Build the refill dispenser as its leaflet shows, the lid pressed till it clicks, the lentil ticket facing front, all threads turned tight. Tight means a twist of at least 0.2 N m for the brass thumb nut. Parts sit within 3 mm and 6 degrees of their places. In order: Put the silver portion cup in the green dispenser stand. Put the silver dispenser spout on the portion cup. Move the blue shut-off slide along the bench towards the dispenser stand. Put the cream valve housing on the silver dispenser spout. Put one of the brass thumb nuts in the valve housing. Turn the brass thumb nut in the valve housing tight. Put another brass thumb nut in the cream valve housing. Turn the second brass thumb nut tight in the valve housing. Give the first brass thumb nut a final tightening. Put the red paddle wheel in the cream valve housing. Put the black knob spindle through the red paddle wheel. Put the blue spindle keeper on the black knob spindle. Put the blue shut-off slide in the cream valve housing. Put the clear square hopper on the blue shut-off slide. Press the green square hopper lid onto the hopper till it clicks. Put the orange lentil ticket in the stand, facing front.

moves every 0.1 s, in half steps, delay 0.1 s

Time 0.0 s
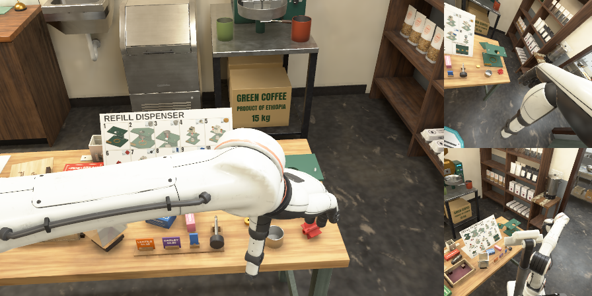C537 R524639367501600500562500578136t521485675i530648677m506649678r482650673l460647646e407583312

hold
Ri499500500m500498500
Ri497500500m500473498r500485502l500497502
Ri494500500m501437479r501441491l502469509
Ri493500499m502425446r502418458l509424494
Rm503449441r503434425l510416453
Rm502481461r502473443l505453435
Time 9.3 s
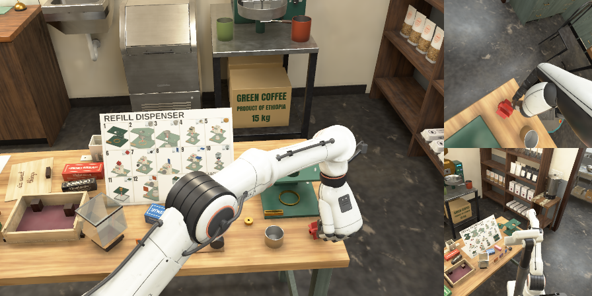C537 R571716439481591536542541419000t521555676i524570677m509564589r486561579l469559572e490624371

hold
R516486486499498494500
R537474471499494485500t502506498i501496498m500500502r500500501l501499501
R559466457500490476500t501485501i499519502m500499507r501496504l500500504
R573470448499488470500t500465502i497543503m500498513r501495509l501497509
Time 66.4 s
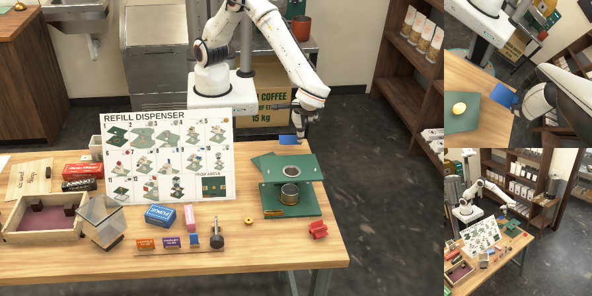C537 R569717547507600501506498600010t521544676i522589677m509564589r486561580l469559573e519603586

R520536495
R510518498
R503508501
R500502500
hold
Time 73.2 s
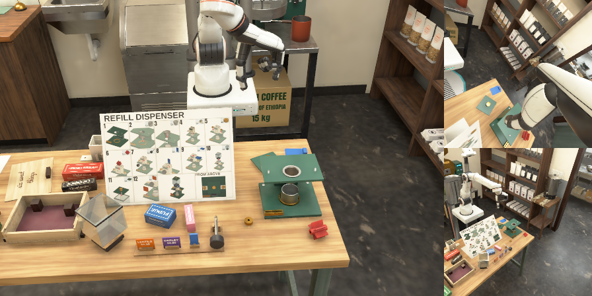C537 R520640519503600495591499542060t521511676i521622678m509562605r486557594l470556585e485584606

R374484482500534504500
R374486486499532503500
R370488492499532503500
R371490499502532504500
R372492505502532504500
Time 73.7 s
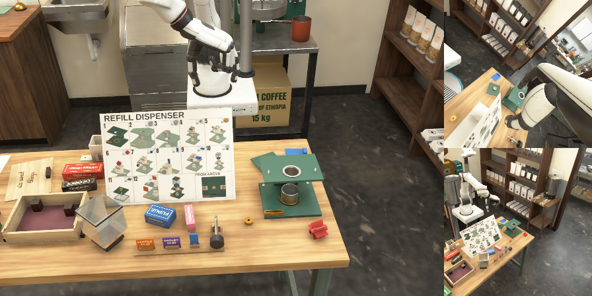C537 R486636514501600495599499511060t521511676i521622678m509562605r486557594l470556585e477584608

R373494511499532503500
R372496518499534503500
R374498524502534504500
R375502530502534504500
R378504537501536502500
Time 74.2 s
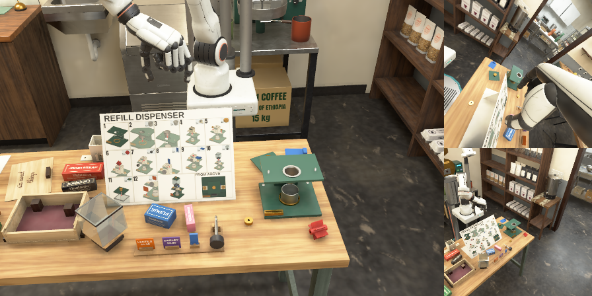C537 R452635518500600496598499480060t521511676i521622678m509562605r486557594l470556585e469584611

R380506545501538502500
R382510551502540504500
R384516554502542504500
R387520560502544504500
R395526563502546504500
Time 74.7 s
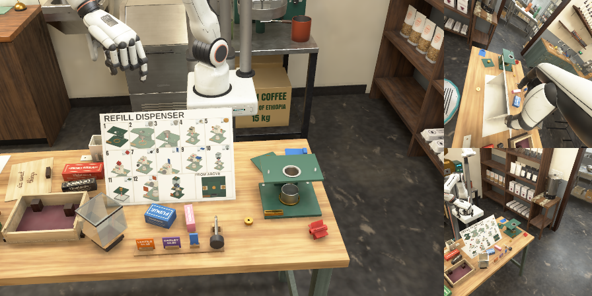C537 R422637529500600498586499449060t521511676i521622678m509562605r486557594l470556585e464584616

R401536566502550504500
R410548567502554504500
R421560563501554502500
R436574557501554502500
R448590549502554504500
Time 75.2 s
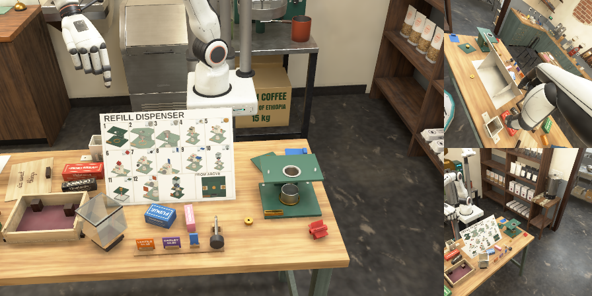C537 R395651547501600499548499412060t521511676i521622678m509562605r486557594l470556585e464582625

R464606537502548504500
R477620526500540504500
R486622509501532506500
R486614489501522506500
R486604475502514504500
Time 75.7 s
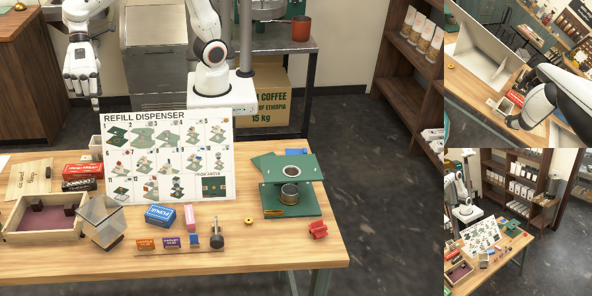C537 R386680554501600500512500401060t521511676i521622678m509562605r486557594l470556585e463582627

R485588467500508504500
R488566470500504504500
R492546477
R496528486
R499514494
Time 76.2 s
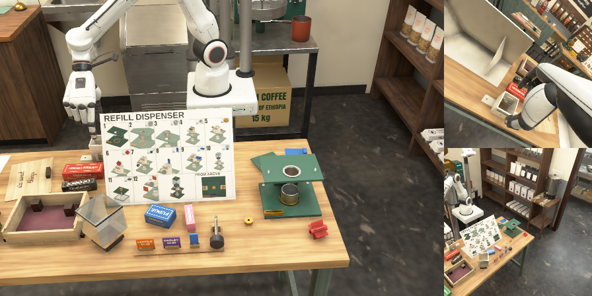C537 R382699547500600501506501400060t521511676i521622678m509562605r486557594l470556585e455585621

R501506497
hold
hold
hold
hold
hold
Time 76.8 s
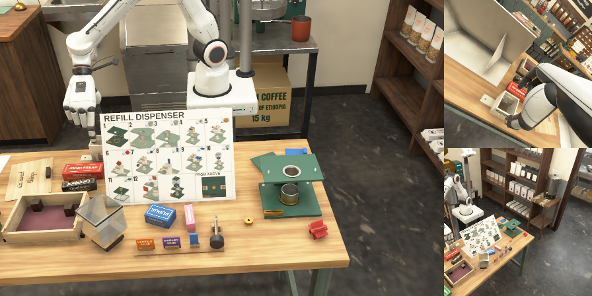C537 R382701546499600500506500400060t521511676i521622678m509562605r486557594l470556585e455585621

hold
hold
R504498500
R506498499
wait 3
R501516502499502498500
R502532504
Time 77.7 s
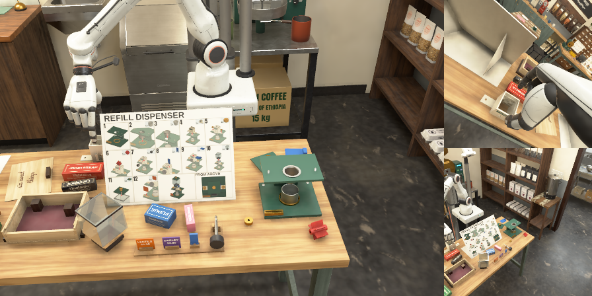C537 R383701546499600500506500400060t521511676i521622678m509562605r486557594l470556585e455585621

R502538504
R503532501
R503530501
R503528501
R503522501
